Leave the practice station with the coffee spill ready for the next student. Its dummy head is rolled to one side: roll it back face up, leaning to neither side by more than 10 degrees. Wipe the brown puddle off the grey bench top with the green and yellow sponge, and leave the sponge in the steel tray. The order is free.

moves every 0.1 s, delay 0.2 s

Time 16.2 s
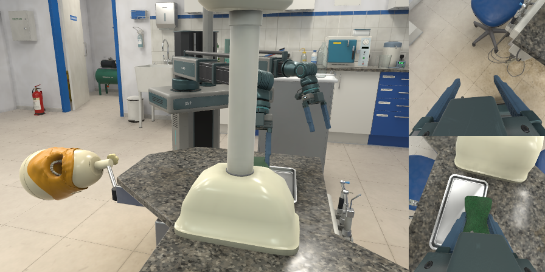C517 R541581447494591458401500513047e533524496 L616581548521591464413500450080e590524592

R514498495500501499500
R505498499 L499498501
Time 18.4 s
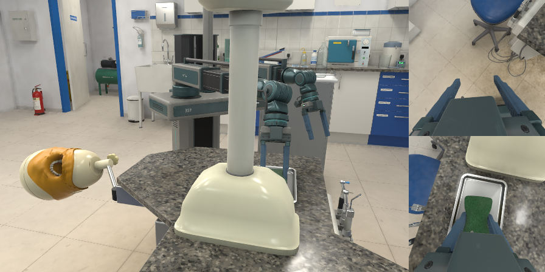C517 R548589444494591458401500515047e540532492 L616589548521591464413500450080e590532592

hold
hold
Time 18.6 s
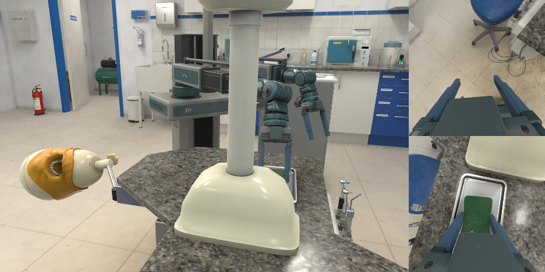C517 R548589444494591459401500515071e540532492 L616589548521591464413500450080e590532592

hold
hold
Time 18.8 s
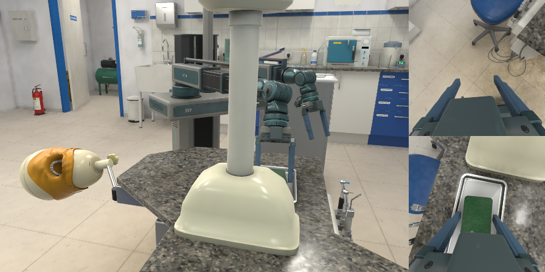C517 R548589444494591458401500515076e540532492 L616589548521591464413500450080e590532592

hold
R500497500 L499497501
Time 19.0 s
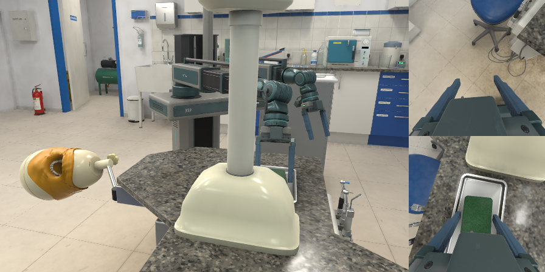C517 R548589444494591458401500515076e540532492 L616589548521591464413500450080e590532592

R500492500e499494501 L499492501e500494501
R499484501e499486501 L500484501e500486501
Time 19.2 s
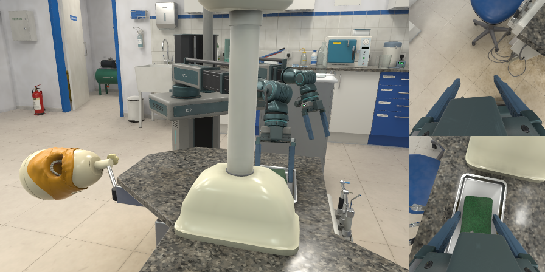C517 R548589444494591458401500515076e540532492 L616589548521591464413500450080e589532592

R499475501e499480503 L500476501e500480502
R499470501e500477504 L500470501e499477503
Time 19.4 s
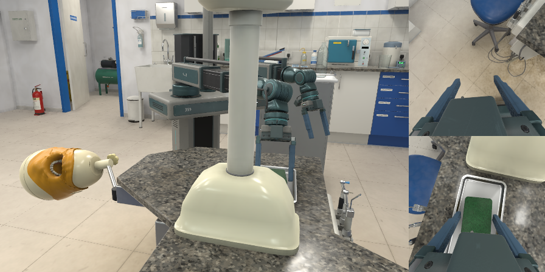C517 R548587444494591458401500515076e540530492 L616587548521591464413500450080e589530592

R500469501e500477504 L499469501e498477504
R500469501e500477503 L500470501e499477503
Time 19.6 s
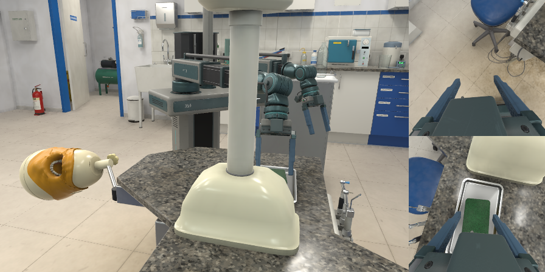C517 R548583444493590458401500515076e540527493 L616583548521591463413500450080e589527592

R500470501e500477502 L500471500e500477501
R500475501e499478498 L500475500e501478498
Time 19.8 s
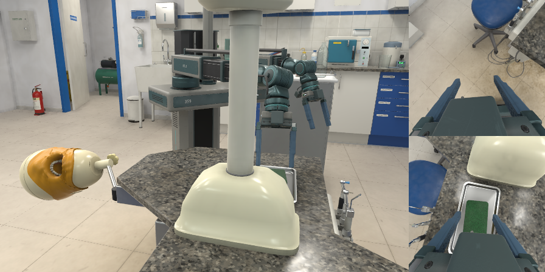C517 R548576444493590457401500515076e540519493 L616576548522590462413500450080e589519593

R500483500502500499500e499482496 L499483501e502482497
hold
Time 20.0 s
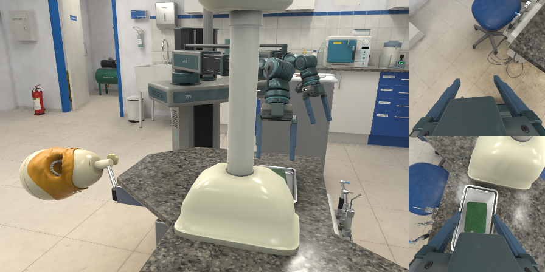C517 R548572444493590457401500515076e540517494 L616572548522590462413500450080e589517593

R499498501
hold
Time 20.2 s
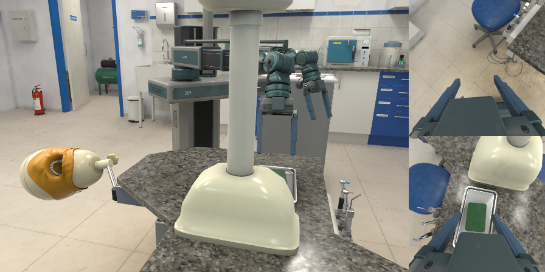C517 R548569444494591458401500515076e540512492 L616569548521591464413500450080e590512592

hold
hold
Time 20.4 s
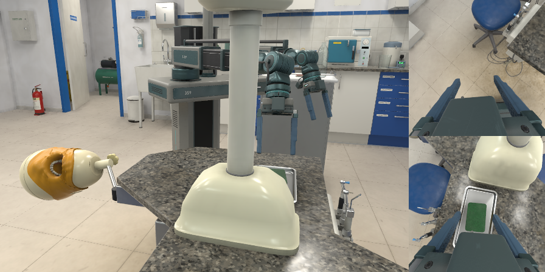C517 R548570444494591458401500515076e540512493 L616570548521591464413500450080e589512592

R491498502500499500460
R479499504501498500460
